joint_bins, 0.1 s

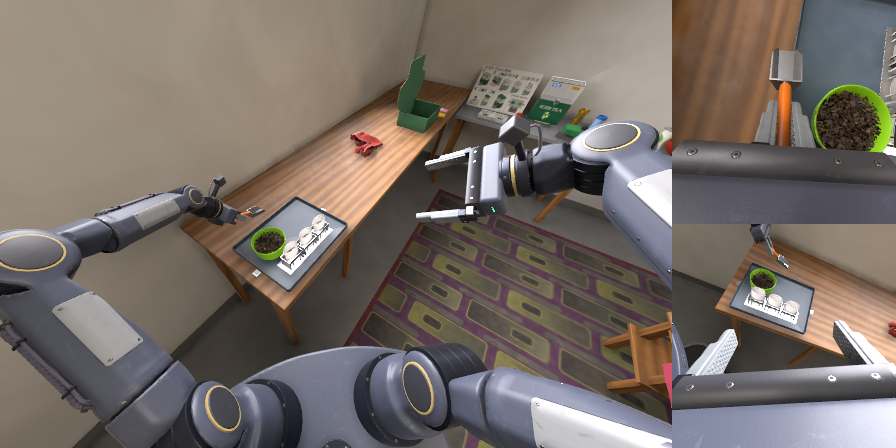R joints 0 -23 -13 106 27 70 84, 347 -229 434, 53 61 -59, 84 -42 33, 110. L joints 28 47 31 79 -27 35 144, 647 245 118, 44 -36 -82, -63 -77 0, 13. Torso joints 485. Base. Camera 48 12 718, 64 -13 -76, -17 -98 2

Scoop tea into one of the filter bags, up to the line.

128 128 128 128 128 128 128 255 123 117 123 138 127 136 136 0 128 128 128 128
